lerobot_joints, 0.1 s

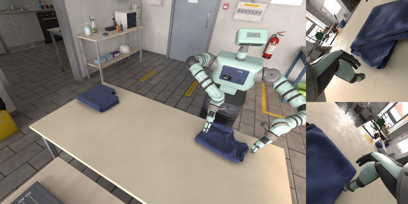R joints 110 36 -106 90 -135 68 -104, 592 -31 100, -1 0 -100, 100 -5 -1, 70, tips 13 -2 105, 18 80 105, 3 80 105. L joints 48 64 -42 98 82 -62 28, 564 261 38, -1 0 -100, -87 49 1, 23, tips 12 -22 104, 18 -57 105, 3 -57 105. Torso joints 210. Base. Camera 1396 -12 811, -71 -38 -60, -50 86 5
{"right_j1.pos": 109.8, "right_j2.pos": 35.6, "right_j3.pos": -105.6, "right_j4.pos": 89.6, "right_j5.pos": -134.6, "right_j6.pos": 67.6, "right_j7.pos": -103.9, "right_grip.pos": 87, "right_thumb_x.pos": 12.6, "right_thumb_y.pos": -2.3, "right_thumb_z.pos": 104.7, "right_index_x.pos": 17.8, "right_index_y.pos": 80.4, "right_index_z.pos": 105.5, "right_middle_x.pos": 3.1, "right_middle_y.pos": 80.4, "right_middle_z.pos": 105.5, "left_j1.pos": 48.3, "left_j2.pos": 63.6, "left_j3.pos": -42.3, "left_j4.pos": 97.7, "left_j5.pos": 81.8, "left_j6.pos": -61.9, "left_j7.pos": 28.0, "left_grip.pos": 29, "left_thumb_x.pos": 12.2, "left_thumb_y.pos": -21.7, "left_thumb_z.pos": 104.3, "left_index_x.pos": 17.7, "left_index_y.pos": -57.2, "left_index_z.pos": 105.2, "left_middle_x.pos": 3.4, "left_middle_y.pos": -57.4, "left_middle_z.pos": 105.1, "t1.pos": 210.2, "forward.pos": 0.0, "left.pos": 0.0, "turn_left.pos": 0.0}

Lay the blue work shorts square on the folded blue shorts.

{"right_j1.pos": 109.5, "right_j2.pos": 34.8, "right_j3.pos": -105.6, "right_j4.pos": 87.3, "right_j5.pos": -133.8, "right_j6.pos": 67.6, "right_j7.pos": -104.7, "right_grip.pos": 87, "right_thumb_x.pos": 12.6, "right_thumb_y.pos": -2.3, "right_thumb_z.pos": 104.7, "right_index_x.pos": 17.8, "right_index_y.pos": 80.5, "right_index_z.pos": 105.4, "right_middle_x.pos": 3.1, "right_middle_y.pos": 80.6, "right_middle_z.pos": 105.5, "left_j1.pos": 51.5, "left_j2.pos": 64.1, "left_j3.pos": -42.2, "left_j4.pos": 98.3, "left_j5.pos": 82.5, "left_j6.pos": -65.5, "left_j7.pos": 33.0, "left_grip.pos": 45, "left_thumb_x.pos": 13.2, "left_thumb_y.pos": -13.7, "left_thumb_z.pos": 104.3, "left_index_x.pos": 17.7, "left_index_y.pos": -65.2, "left_index_z.pos": 105.2, "left_middle_x.pos": 3.4, "left_middle_y.pos": -64.4, "left_middle_z.pos": 105.1, "t1.pos": 210.2, "forward.pos": 0.1, "left.pos": -0.1, "turn_left.pos": 0.0}
